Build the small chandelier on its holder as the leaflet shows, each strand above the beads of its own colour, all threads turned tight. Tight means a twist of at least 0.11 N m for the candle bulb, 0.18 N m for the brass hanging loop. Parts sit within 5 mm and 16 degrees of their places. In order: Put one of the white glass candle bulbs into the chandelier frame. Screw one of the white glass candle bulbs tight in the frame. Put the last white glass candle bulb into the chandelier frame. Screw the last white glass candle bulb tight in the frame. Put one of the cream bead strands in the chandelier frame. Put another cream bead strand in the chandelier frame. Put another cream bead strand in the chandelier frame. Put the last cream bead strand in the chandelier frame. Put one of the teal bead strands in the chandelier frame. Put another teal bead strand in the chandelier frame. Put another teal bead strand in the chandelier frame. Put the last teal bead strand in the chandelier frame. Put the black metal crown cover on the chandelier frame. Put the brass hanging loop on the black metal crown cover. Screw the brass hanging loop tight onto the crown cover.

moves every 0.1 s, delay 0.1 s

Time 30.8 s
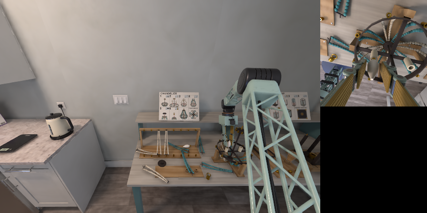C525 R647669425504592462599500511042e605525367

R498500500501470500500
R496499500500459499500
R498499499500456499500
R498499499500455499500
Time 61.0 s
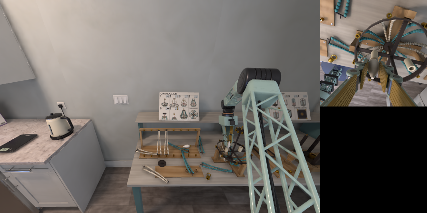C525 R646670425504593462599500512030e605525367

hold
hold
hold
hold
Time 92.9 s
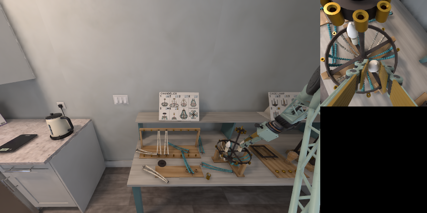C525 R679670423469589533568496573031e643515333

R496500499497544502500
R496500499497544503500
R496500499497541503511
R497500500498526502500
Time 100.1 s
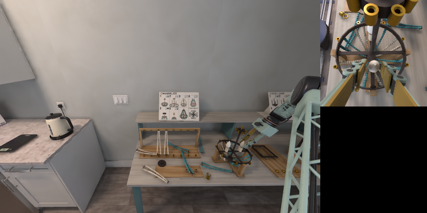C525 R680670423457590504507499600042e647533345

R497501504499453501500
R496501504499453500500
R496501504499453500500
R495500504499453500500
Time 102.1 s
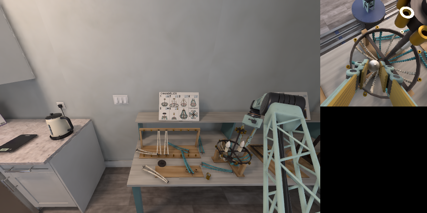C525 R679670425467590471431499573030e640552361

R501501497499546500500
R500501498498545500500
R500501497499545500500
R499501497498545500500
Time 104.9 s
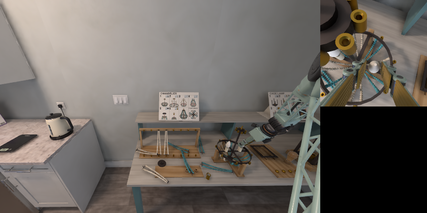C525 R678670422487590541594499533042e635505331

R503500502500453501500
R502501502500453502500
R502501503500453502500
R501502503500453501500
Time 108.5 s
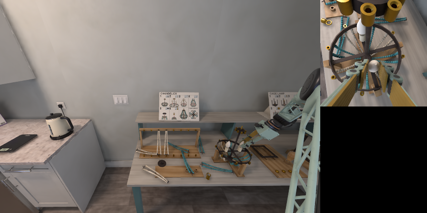C525 R679671423463590524548496588031e646523338

R498500498496544503500
R497500499497544503500
R496500499497545502500
R496500501498545501500
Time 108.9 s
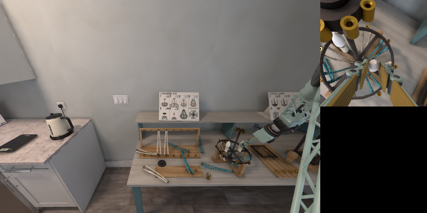C525 R678671422483589542591499541031e639509331

R497500500498543500500
R497500501498527501500
R498500502497510502500
R499501502499501502500
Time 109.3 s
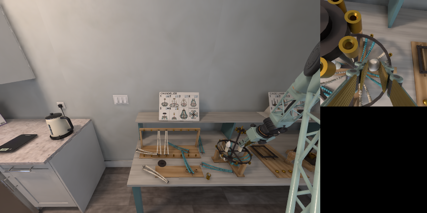C525 R677671421505590543600498493030e628500331

hold
hold
R500501502499499501512
hold
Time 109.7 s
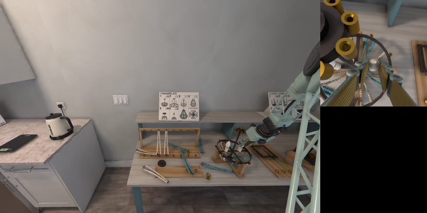C525 R677671421504590543600499492030e628500331

hold
R500500501
R500497500501500500500
R500490496
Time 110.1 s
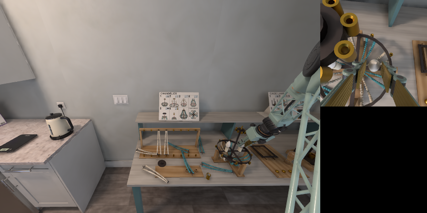C525 R677671422504590543600499493042e628500331

R498482491
R493475484499498500500
R485474479498496501500
R468486474497492501500
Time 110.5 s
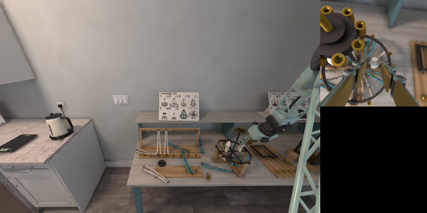C525 R675663417503590543600499494042e626495327

R453501471496488502500
R442512472495486502500
R439513474494486502500
R436512480495485503500
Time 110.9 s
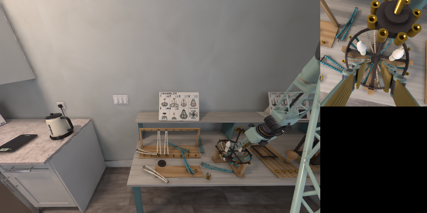C525 R657663406496592539600500509042e619487322

R434511485495485503500
R434511490495486503500
R432509496496487503500
R432509500497487502500
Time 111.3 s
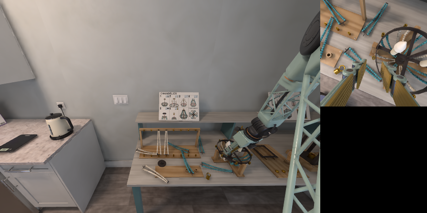C525 R630667400488594533596502528042e610484325

R432508503497488502500
R433507505497488502500
R434506506497489502500
R434506507498488502500
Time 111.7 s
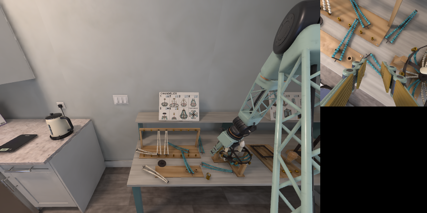C525 R603670402483595527590504543042e597483331

R433506508499488503500
R433507508499488503500
R434507508499489503500
R434507509499489502500
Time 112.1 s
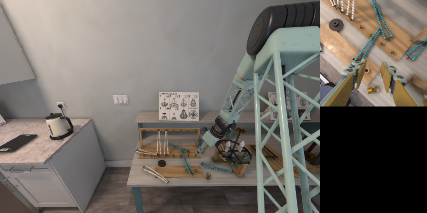C525 R576672405478595522582506556042e582484339

R434507509500488502500
R434507509500488503500
R434507510500489503500
R434507512500489503500
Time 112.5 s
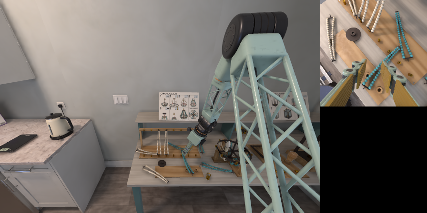C525 R549676408475595517573507568042e566487345

R434506512501489503500
R435508513502489503500
R435509516502489503500
R437511519502489502500
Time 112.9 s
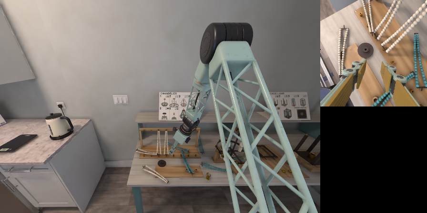C525 R523679414471595513561508579042e550491351

R439513523503489502500
R441516528504489501500
R443518531505489501500
R446521533505490501500
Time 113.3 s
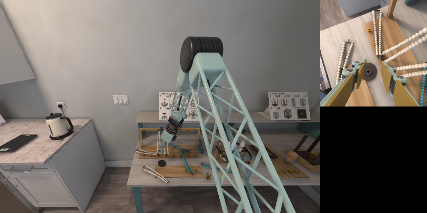C525 R498685423470595511548505588042e534499358

R451523532506491501500
R460528526505493501500
R471530518504496501500
R482528511
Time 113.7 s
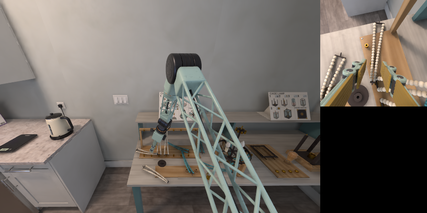C525 R481695434469595511537501593042e521511366

R489522507
R495513503
hold
R500500501
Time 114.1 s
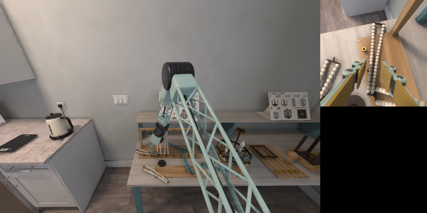C525 R476703436469594513537500593042e517520371

hold
R500501501
R498506501
R497512501
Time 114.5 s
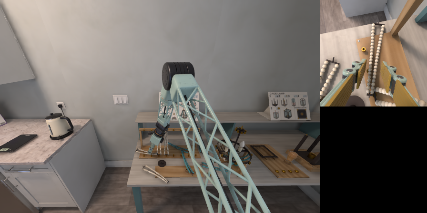C525 R476703437468594513537499593042e517520371

R495518502
R494517503
R495514503501500500500
R497511501
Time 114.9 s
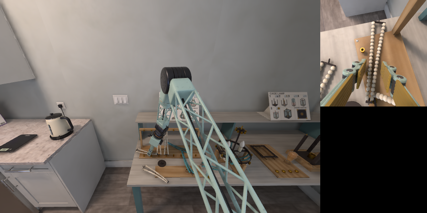C525 R474710438468594513537500593042e515525374

R498505500
hold
hold
R500500500
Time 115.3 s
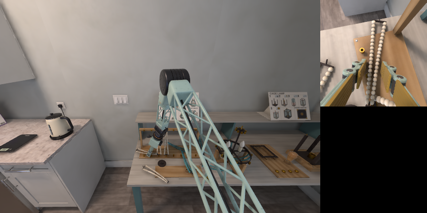C525 R474712438468594514537499593042e514527375

hold
R500500500500500500460
R500500500500500500460
R500500500500500500460
R500500500500500500468
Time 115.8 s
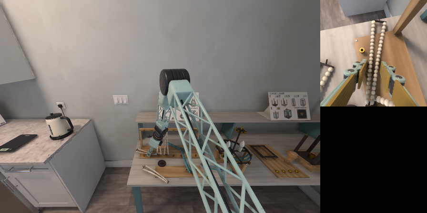C525 R474712438468594514537499593032e514527375

hold
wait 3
R500499500
R500496500
R500491500
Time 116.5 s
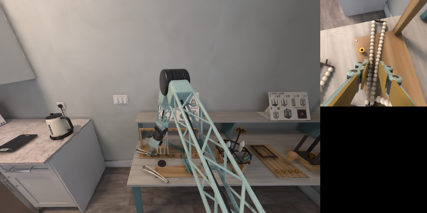C525 R474712438468594514537499593028e514527375

R500486500
R500482500
R500481500
R500483500
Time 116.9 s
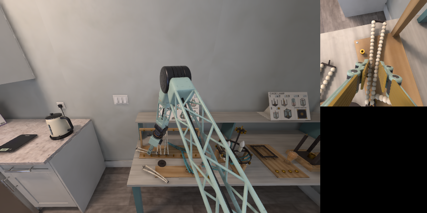C525 R474707438468594514537499593028e514523372

R500489500
hold
hold
hold
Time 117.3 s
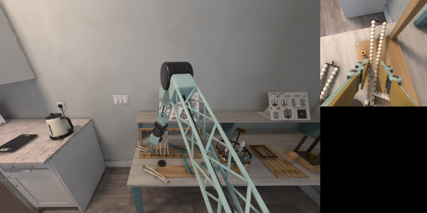C525 R474702438468594514537499593028e515519370

R501490500
R503479500499500501500
R511468498498500502500
R521463496497500504500
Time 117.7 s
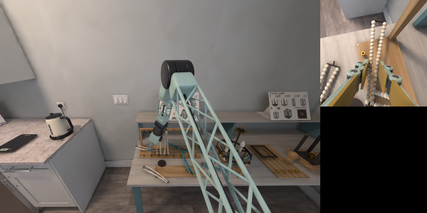C525 R474698438468594514537499593028e516517369

R531457493496500505500
R537452491494500506500
R541451491493500505500
R544452492493500505500
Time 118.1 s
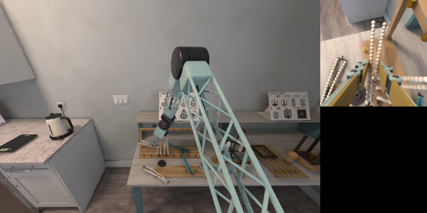C525 R485681435463592511538504592028e528504362

R546454492493501504500
R549456494493501503500
R552459498492502502500
R554462502492503501500
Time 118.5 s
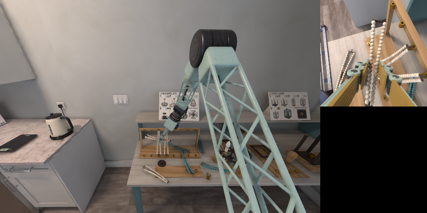C525 R504662432457590505539513591028e544493354

R557467504492504500500
R558470507493505499500
R560473509493506497500
R561476510493507496500
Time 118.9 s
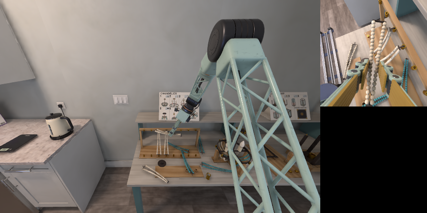C525 R526647433456590499544522587028e557489349

R563479512494507495500
R563481513494508494500
R563484513494508493500
R564485513494508492500
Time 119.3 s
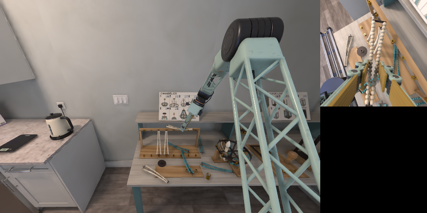C525 R551638438461592496554527580028e568489348

R565487513494508491500
R565488513494509491500
R565492512494509490500
R566495511493508489500
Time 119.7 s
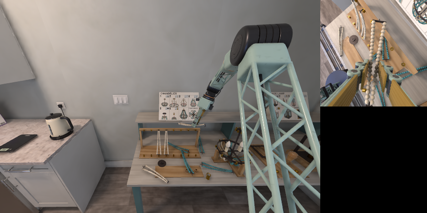C525 R578631443469595492566527570028e578493350

R566499510492508487500
R567503509491507486500
R567508508489506484500
R567513505487505483500
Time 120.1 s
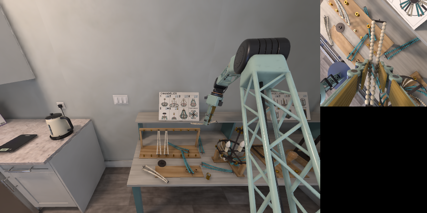C525 R604630446482597484577524559028e587502356

R565518503486505482500
R564520501485505480500
R560521499484504479500
R555521497483504478500
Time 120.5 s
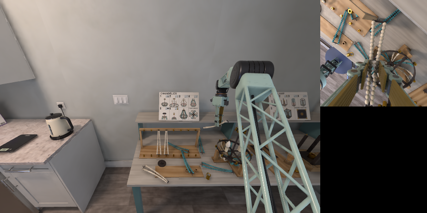C525 R631635448500594467586517548028e594521369

R546519495484503479500
R537517494487503482500
R525515490491502487500
R515514487
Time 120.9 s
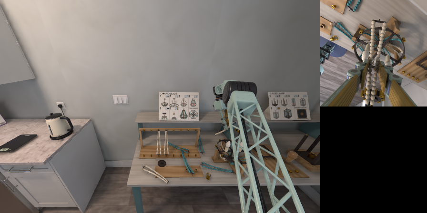C525 R650643446519584449591504540028e597544380

R507510489498499497500
hold
hold
hold
